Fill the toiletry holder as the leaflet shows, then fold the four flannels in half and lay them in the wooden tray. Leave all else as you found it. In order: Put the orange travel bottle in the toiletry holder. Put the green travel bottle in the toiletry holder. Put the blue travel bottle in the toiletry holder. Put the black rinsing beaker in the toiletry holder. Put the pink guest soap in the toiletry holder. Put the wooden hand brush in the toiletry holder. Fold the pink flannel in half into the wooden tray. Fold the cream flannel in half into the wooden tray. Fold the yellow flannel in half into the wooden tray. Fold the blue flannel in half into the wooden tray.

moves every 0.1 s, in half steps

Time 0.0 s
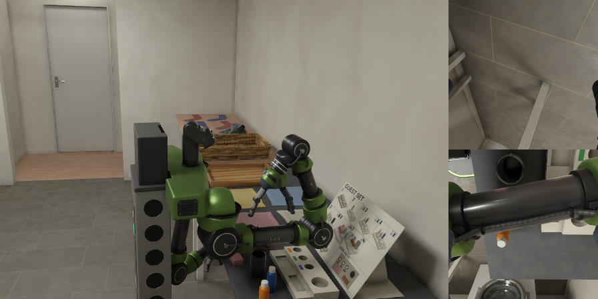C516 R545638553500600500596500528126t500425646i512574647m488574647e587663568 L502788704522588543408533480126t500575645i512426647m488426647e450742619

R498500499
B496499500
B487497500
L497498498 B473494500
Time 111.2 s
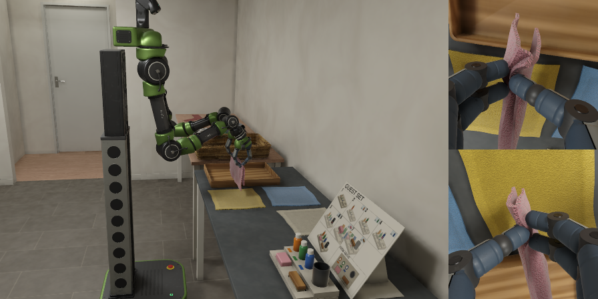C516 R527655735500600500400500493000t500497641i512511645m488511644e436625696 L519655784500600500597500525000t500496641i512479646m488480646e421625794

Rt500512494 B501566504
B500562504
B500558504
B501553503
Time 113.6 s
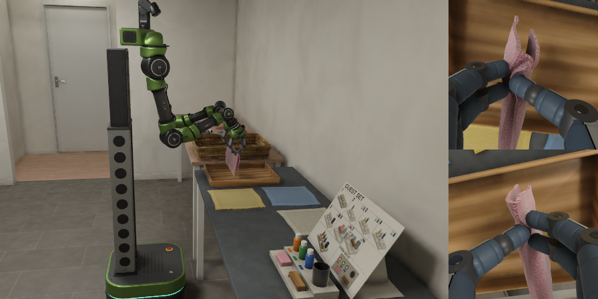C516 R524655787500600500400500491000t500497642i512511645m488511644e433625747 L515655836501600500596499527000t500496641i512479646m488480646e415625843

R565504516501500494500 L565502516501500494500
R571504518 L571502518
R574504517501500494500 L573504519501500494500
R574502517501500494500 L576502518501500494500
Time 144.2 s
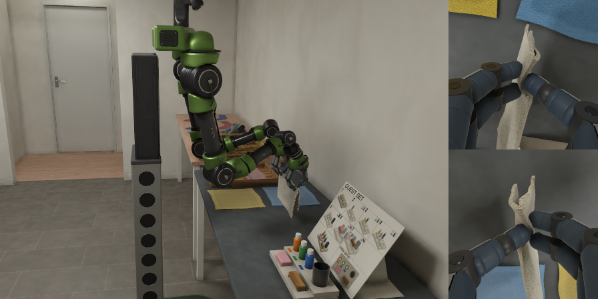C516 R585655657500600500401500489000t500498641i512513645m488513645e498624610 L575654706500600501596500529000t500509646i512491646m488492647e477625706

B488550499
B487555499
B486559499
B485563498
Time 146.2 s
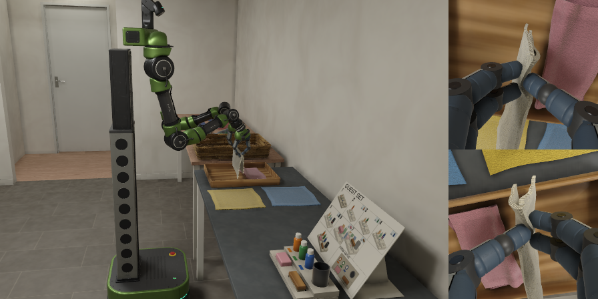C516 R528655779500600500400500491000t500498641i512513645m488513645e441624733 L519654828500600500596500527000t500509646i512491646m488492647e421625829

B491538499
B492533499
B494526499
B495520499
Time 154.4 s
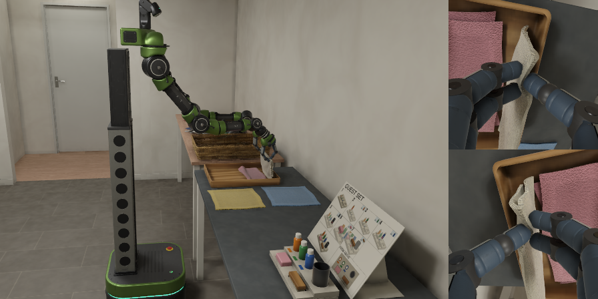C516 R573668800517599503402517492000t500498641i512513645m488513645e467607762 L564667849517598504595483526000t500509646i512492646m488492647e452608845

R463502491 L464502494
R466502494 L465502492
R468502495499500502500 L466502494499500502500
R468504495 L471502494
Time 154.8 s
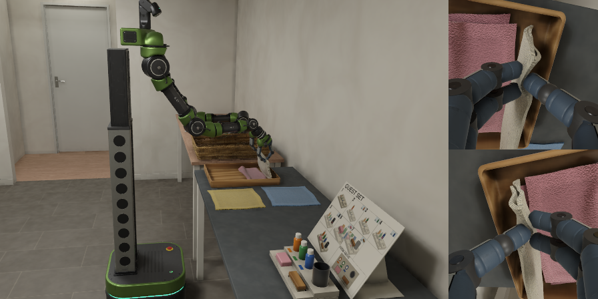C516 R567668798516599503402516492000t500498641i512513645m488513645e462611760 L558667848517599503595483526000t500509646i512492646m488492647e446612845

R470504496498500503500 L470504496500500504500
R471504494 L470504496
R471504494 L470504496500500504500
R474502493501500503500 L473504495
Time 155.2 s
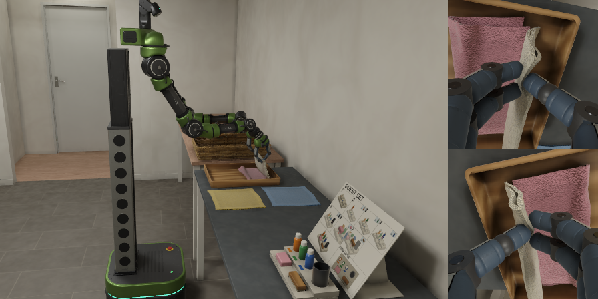C516 R562669798515599502401515491000t500498641i512513645m488513645e458613759 L554668847515599503595485526000t500509646i512492646m488492647e442614845

R475504494 L477502495
L483502497
R489500498499500502500
R496498500
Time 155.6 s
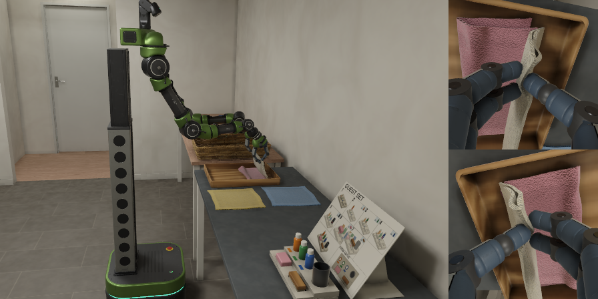C516 R560670797514599503401514492000t500498641i512513645m488513645e456615758 L551669847514599503595486526000t500509646i512492646m488492647e440615845

hold
hold
hold
R498504499 L497502501
R500508500 L500508500
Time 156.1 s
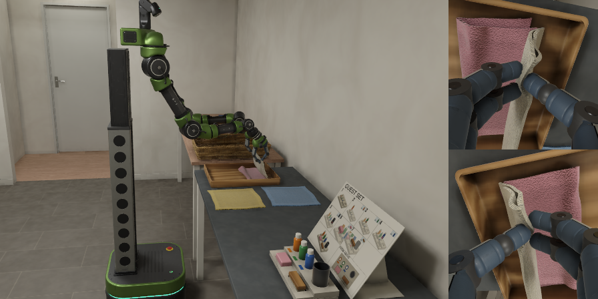C516 R560670797513599502401513491000t500498641i512513645m488513645e456615758 L551669847514599503595486526000t500509646i512492646m488492647e440615845

R503514499 L502514501
R503516499 L503516502
R504516500 L506514501
R506514501501500498500 L506514501
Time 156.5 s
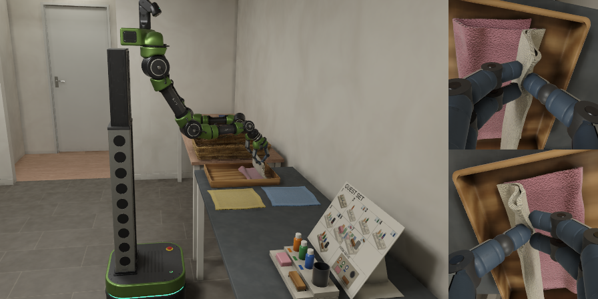C516 R561673797513599502401513491000t500498641i512513645m488513645e457614758 L552672847514599503595486526000t500509646i512492646m488492647e441615845

R511510502 L509512501501500498500
R512508500500500496500 L510510504499500497500
R513508501 L512508503500500496500
R512510503500500496500 L514508504
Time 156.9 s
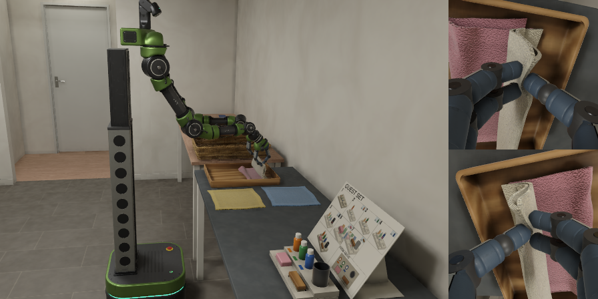C516 R563674798515599503401515491000t500498641i512513645m488513645e459613759 L554674847515599503595485526000t500509646i512492646m488492647e443614845

R512508503 L512508503502500497500
R511506502500500496500 L511506502
L506504501
L502500501499500497500
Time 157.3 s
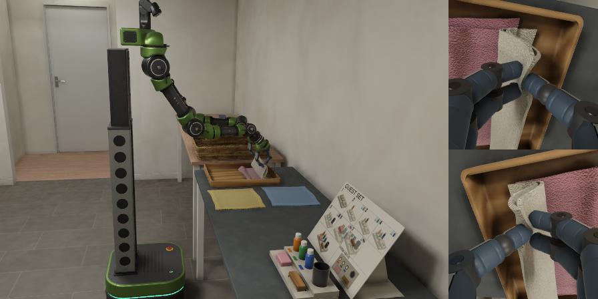C516 R565676798517599503402517492000t500498641i512513645m488513645e460612760 L557675848516599504595483526000t500509646i512492646m488492647e445613845

hold
L497498501
hold
hold
R498500499
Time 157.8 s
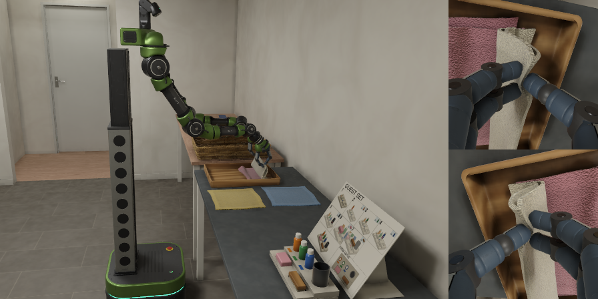C516 R565676798517599503402517491000t500498642i512513645m488513645e460612760 L557675848517598503595482526000t500509646i512492646m488492647e444613845

R500496500 L500496500
R504492500501500498500 L502492501501500498500
R506488501502500497500 L506486501502500497500
R509484501501500494500 L509484501501500494500
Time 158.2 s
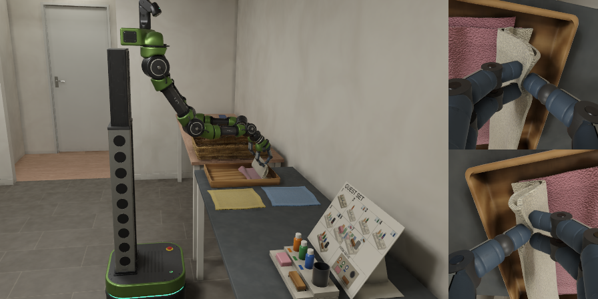C516 R566675798518598503402518492000t500498642i512513645m488513645e460612760 L558674848518598504595481526000t500509646i512492646m488492647e445613845

R511484502501500494500 L511482502501500494500
R513484501500500493500 L512484503501500494500
R515486502501500494500 L514486504502500492500
R515490502501500494500 L517490503502500492500
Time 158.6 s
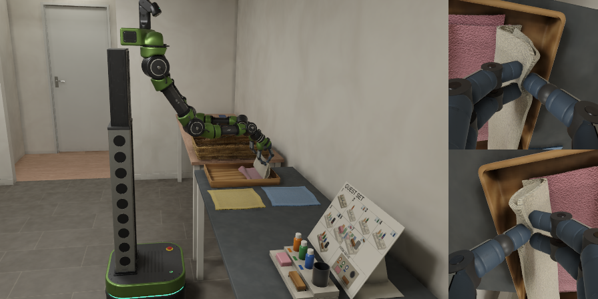C516 R569673799522598504403522492000t500498642i512513645m488513645e461612760 L560672848522597505594477526000t500509646i512492646m488492647e445613845

R515494502501500494500 L517494503500500493500
R517496503500500493500t500513493 L517496503500500493500
R518498502500500493500 L517496503501500494500
R517498503501500494500 L515498502501500494500
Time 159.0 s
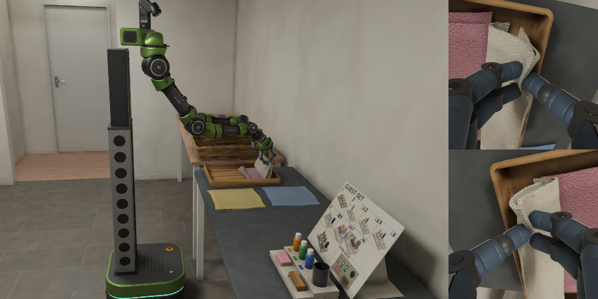C516 R572673799525597504404525492000t500498642i512513645m488513645e462611760 L563672849525597505593474526000t500509646i512492646m488492647e447612845

R512498500i500487495 L512498503
R506498501502500497500
R500498500
hold
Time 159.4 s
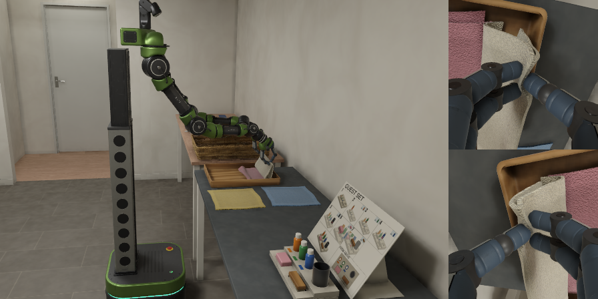C516 R574673800527596505404527492000t500498642i512513645m488513645e463610761 L565672849527596505593473525000t500509646i512492646m488492647e448611845

hold
hold
hold
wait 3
R492498498 L491498499
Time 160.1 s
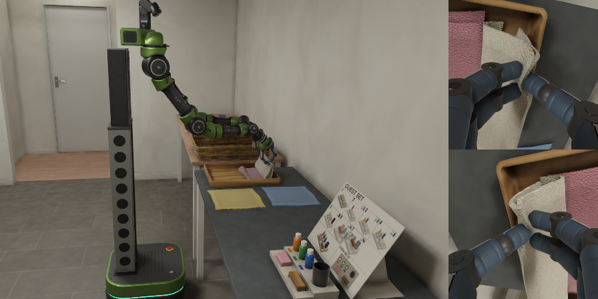C516 R574673800527596505404527492000t500498642i512513645m488513645e463610761 L565672849527596505593473525000t500509646i512492646m488492647e448611845

R486500496 L485500498
R482502496 L479502496
R479502496 L477504495
R477504495 L477506495
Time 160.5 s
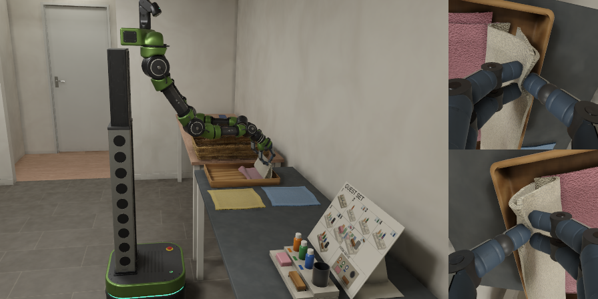C516 R571673799527596505404527492000t500498642i512513645m488513645e461612760 L562672849527596505593473525000t500509646i512492646m488492647e445613845

R477506495 L479506496
R477508495 L479508496
R479508496 L478508498
R479508496 L479508496
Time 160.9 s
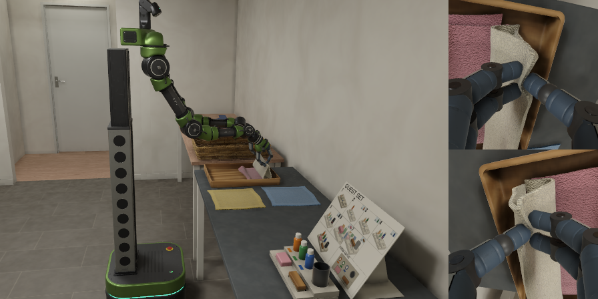C516 R568675799527596505404527492000t500498642i512513645m488513645e458614759 L559674848527596505593473525000t500509646i512492646m488492647e442614845

R480508495 L479508496
R480508495 L479510496
R480510495 L479510496
R479512496 L479510496
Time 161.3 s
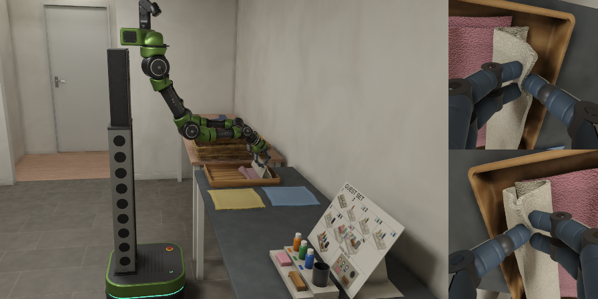C516 R564677798527596505404527492000t500498642i512513645m488513645e455616758 L556676848527596505593473525000t500509646i512492646m488492647e439616845

R482512496 L479512496
R482512496 L480512497
R482512496 L483512497
R482512496 L483512497
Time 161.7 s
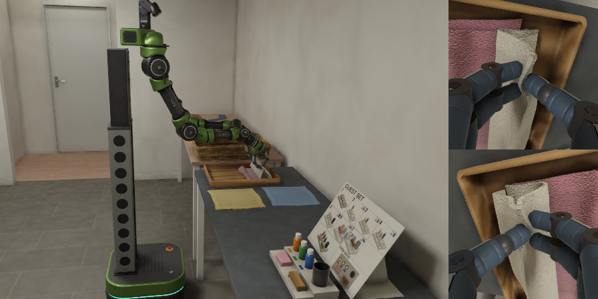C516 R562679797527596505404527492000t500498642i512513645m488513645e452617757 L553678847527596505593473525000t500509646i512492646m488492647e436618845

R483510497 L483510497
L488506497
hold
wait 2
R494500499 L493500500
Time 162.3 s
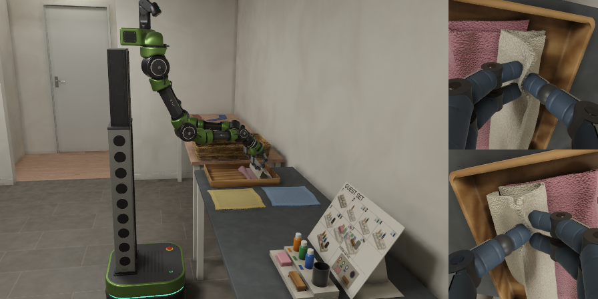C516 R560680797527596505404527492000t500498642i512513645m488513645e451618756 L551679847527596505593473525000t500509646i512492646m488492647e434618845

R488500497 L488498500
R483500497 L483500497
R480498497 L482498496
R480498497 L479500496
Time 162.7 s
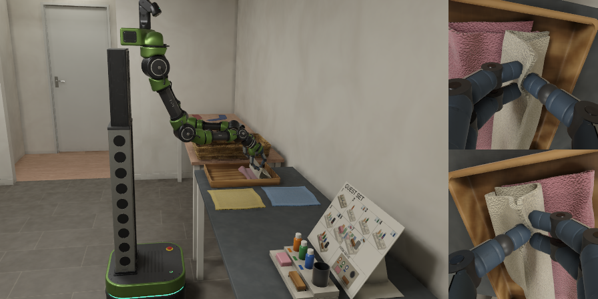C516 R559680797527596505404527492000t500498642i512513645m488513645e449619755 L550680846527596505593473525000t500509646i512492646m488492647e432619845

R479500496 L480498497
R482498496 L482500498
R483498497 L485498498
L488500497
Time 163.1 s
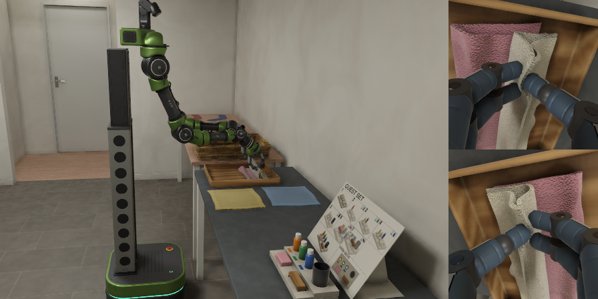C516 R555680796527596505404527492000t500498642i512513645m488513645e446620754 L547680846527596505593473525000t500509646i512492646m488492647e429620845

hold
hold
hold
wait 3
R494504499 L496502500501500498500
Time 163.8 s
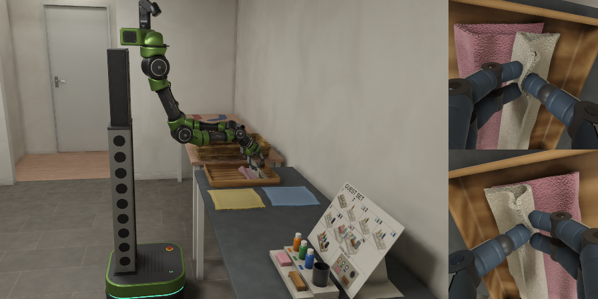C516 R555680796527596505404527492000t500498642i512513645m488513645e446620754 L546680846527596505593473525000t500509646i512492646m488492647e429621845

R492508498 L493508500
R488514497 L489512498
R488514497499500497500 L487516499
R488516497 L488516497499500497500
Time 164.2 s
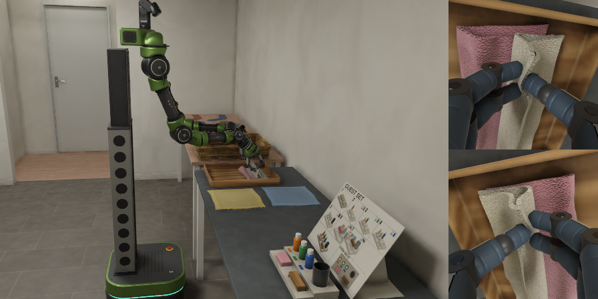C516 R553683796527596505404528492000t500498642i512513645m488513645e444621754 L545682846527596506593472525000t500509646i512492646m488492647e428621845

R488518497 L487518499
R488518497501500498500 L489516498
R488518497 L489516498501500498500
R488518497501500498500 L489518498
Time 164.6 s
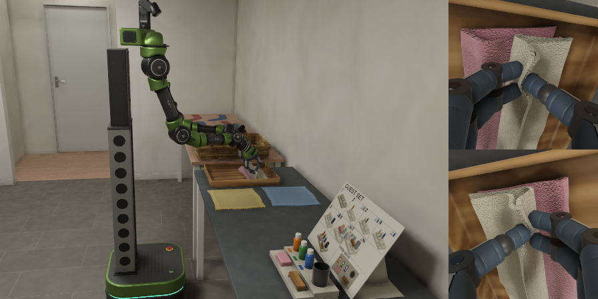C516 R551686796528596505404529492000t500498642i512513645m488513645e443621753 L543685845529596505592471525000t500509646i512492646m488492647e426622845

R489518498 L488518497501500498500
R489516498499500497500 L487518499
R489516498 L487518499499500497500
R489516498 L489516498
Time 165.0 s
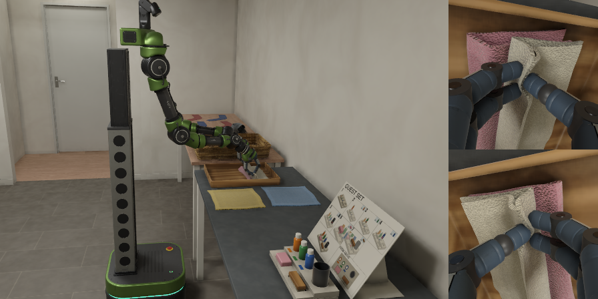C516 R550689796529596505405530492000t500498642i512513645m488513645e442622753 L541689845529595505592470525000t500509646i512492646m488492647e424622845

R489514498501500498500 L491514499
L494508499501500498500
hold
hold
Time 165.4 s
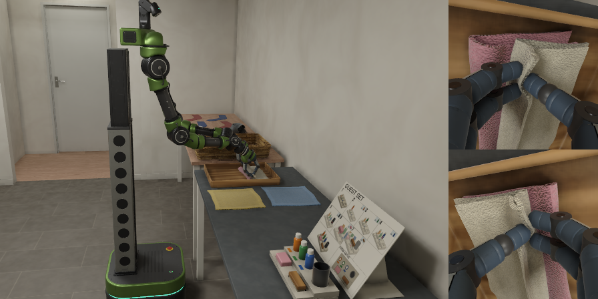C516 R549691795530595506405530492000t500498642i512513645m488513645e441622752 L540690845530595506592469525000t500509646i512492646m488492647e423622845

R498500499
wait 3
Rt500509495i500490496m500490496 Lt500481490i500512494m500514493
Rt500495500i500500499m500500499 Lt500496496i500500498m500500497
Rt500479503i500511501m500511501 Lt500514500i500486501m500485500
Rt500474504i500515502m500515502 Lt500520500i500481501m500480500
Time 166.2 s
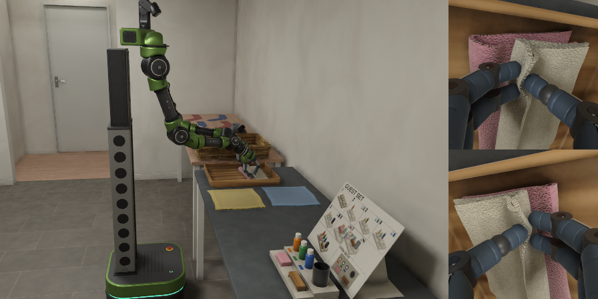C516 R549691795530595505405530492001t500495642i512513645m488513645e441622752 L540690845530595506592469525002t500509645i512490645m488491646e423622845

Rt500478503i500514502m500514502 Lt500520501i500482501m500481501
Rt500489501 Lt500510500i500490500m500490500
Rt500497500i500503500m500503500 Li500497500m500497500
hold
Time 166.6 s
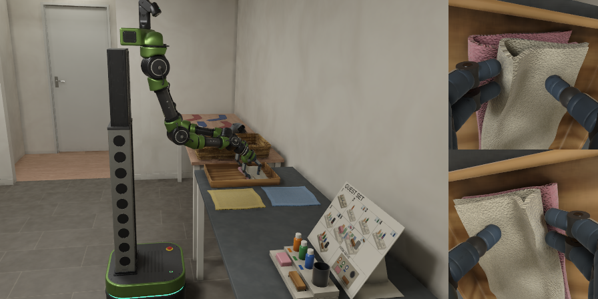C516 R549691795530595505405530492040t500471645i512528647m488528647e441622752 L540690845530595506592469525040t500529645i512472646m488472646e423622845

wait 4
R492498498499500502500t500495500i500505500m500505500 L493498500501500503500t500505500i500495500m500495500
R485498498499500506500 L485500498499500506500
R479500496498500511500 L479500496498500511500
R474500496498500511500 L475500494497498512500
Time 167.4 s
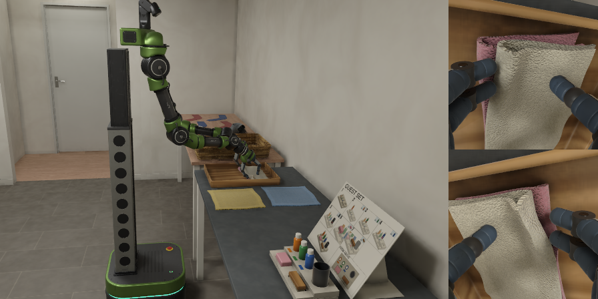C516 R547691795527596505404527492049t500467645i512532647m488532647e440622752 L539690845527596505593472525048t500533645i512468646m488468646e423623845

R473500495498500511500 L473498495498500511500
R471500494498500511500 L471500494498500511500
R473498495499500509500 L471500494499500509500
R473498495498500508500 L473500495498500508500
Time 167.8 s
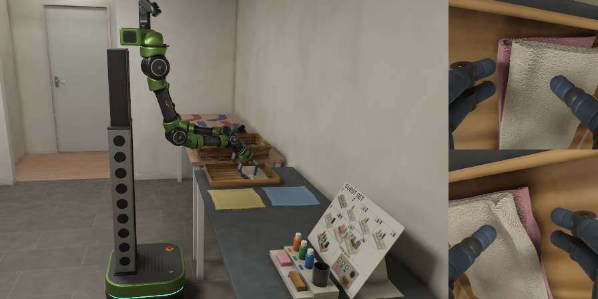C516 R542691794521598504403521492050t500466645i512533647m488533647e439623751 L534691844521598504594479526049t500534645i512467646m488467646e421623845

R471500494499500506500 L473500495499500506500
R471500494499500506500 L471500494499500506500
R471500494499500506500 L471498494499500506500
R472496497499500506500 L471496494499500506500
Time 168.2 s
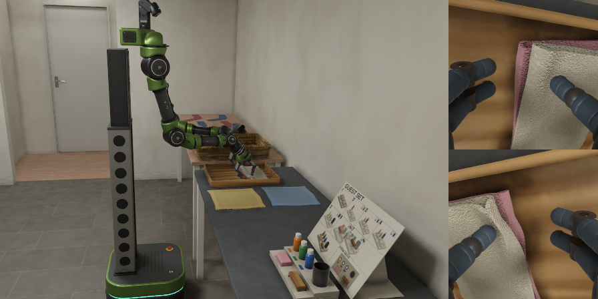C516 R538691793517598503402517492050t500466645i512533647m488533647e436624750 L529691843517598503595482526049t500534645i512467646m488467646e418624845

R473488495499500506500 L473488495499500506500
R471480494499500506500 L470480496500500507500
R471468494500500507500 L468468495500500507500
R470458496500500507500 L469460493499500506500
